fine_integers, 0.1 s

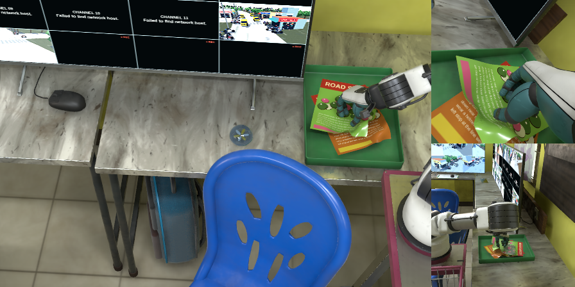R 428 -474 29, -3 5 -100, 59 -81 -5, 27, tips 16 34 125, 21 76 125, 4 77 126, -9 33 67. Camera 727 697 1490, 4 -59 -81, -100 -6 0
42829,-47399,2943,-29368,-9616,184,2729,1600,3404,12499,2067,7599,12531,418,7668,12555,-924,3327,6668

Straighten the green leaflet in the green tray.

42861,-47356,1983,-29392,-9620,193,2715,1594,3425,12495,2066,7647,12529,420,7681,12559,-924,3328,6669
